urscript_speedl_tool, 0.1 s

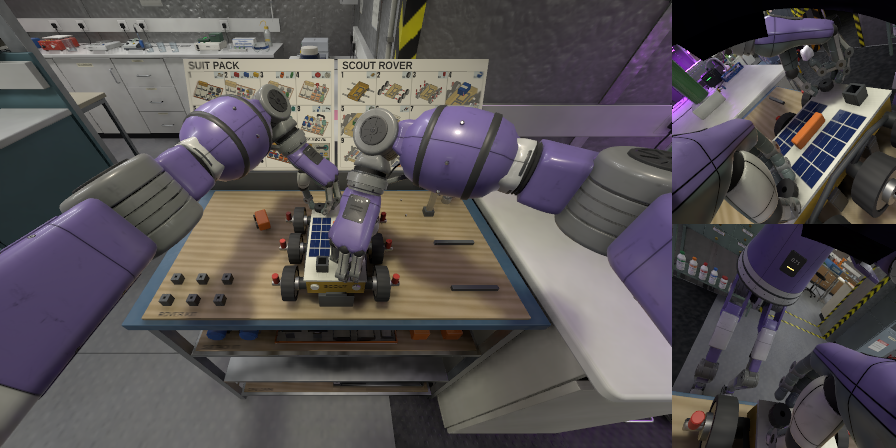R 36 364 263, -1 100 0, -42 0 -91, 31, tips 15 24 124, 24 70 125, 6 70 125, -10 40 66. L -38 366 430, 0 100 0, -94 0 35, 17, tips 16 -30 124, 24 -62 125, 6 -63 125, -10 -43 56. Base. Head 0 45. Camera 1323, 0 70 71, 100 0 0

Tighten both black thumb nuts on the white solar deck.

speedl(in_tool([-0.003, -0.006, 0.007, 0.00, 0.00, 0.00]), a=5) # right
rq_move(173) # right
set_thumb([0.000, 0.000, 0.000]) # right
set_index([0.000, 0.000, 0.000]) # right
set_middle([0.000, 0.000, 0.000]) # right
set_ring([0.000, 0.000, 0.000]) # right
speedl(in_tool([0.017, 0.006, 0.007, 0.02, 0.00, 0.01]), a=5) # left
rq_move(247) # left
set_thumb([0.000, 0.000, 0.000]) # left
set_index([0.000, 0.000, 0.000]) # left
set_middle([0.000, 0.000, 0.000]) # left
set_ring([0.000, 0.000, 0.000]) # left
set_base([0.000, 0.000, 0.00])
set_head([0.00, 0.00])
